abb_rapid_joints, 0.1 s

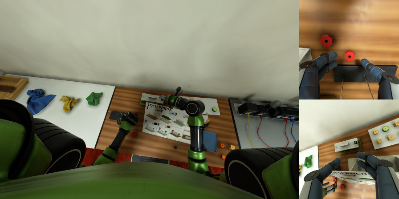R joints -8 -15 134 47 -72 105, 460 -70 309, 52 22 -83, -13 -94 -33, 38, tips 0 -28 145, 12 27 147, -12 27 147. L joints -18 -21 107 -40 -94 -80, 318 218 65, 0 0 -100, 14 99 0, 56, tips 0 37 145, 12 -36 146, -12 -36 146. Torso joints 829. Base. Camera 96 7 956, 47 5 -88, 10 -99 0
T_ROB_R: MoveAbsJ [-7.8,-15.2,133.9,47.2,-72.2,104.6], vmax, fine, tool0;
T_ROB_R: g_MoveTo 37.8;
T_ROB_R: Set_thumb [0.0,-28.1,145.4];
T_ROB_R: Set_index [11.5,26.8,146.6];
T_ROB_R: Set_middle [-11.5,26.7,146.6];
T_ROB_L: MoveAbsJ [-18.0,-21.1,107.4,-39.6,-93.6,-79.8], vmax, fine, tool0;
T_ROB_L: g_MoveTo 56.5;
T_ROB_L: Set_thumb [0.0,37.3,145.0];
T_ROB_L: Set_index [11.5,-36.3,146.3];
T_ROB_L: Set_middle [-11.5,-36.2,146.3];
Set_torso [829.1];
Set_base [0.0,0.0,0.0];

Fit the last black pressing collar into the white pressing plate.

T_ROB_R: MoveAbsJ [-8.9,-28.1,141.5,45.2,-59.5,109.7], vmax, fine, tool0;
T_ROB_R: g_MoveTo 38.3;
T_ROB_R: Set_thumb [0.0,-28.4,145.4];
T_ROB_R: Set_index [11.5,27.4,146.5];
T_ROB_R: Set_middle [-11.5,26.9,146.6];
T_ROB_L: g_MoveTo 57.1;
T_ROB_L: Set_thumb [0.0,37.1,144.8];
T_ROB_L: Set_index [11.5,-36.2,146.1];
T_ROB_L: Set_middle [-11.5,-36.0,146.2];
Set_base [-0.1,-0.1,0.0];
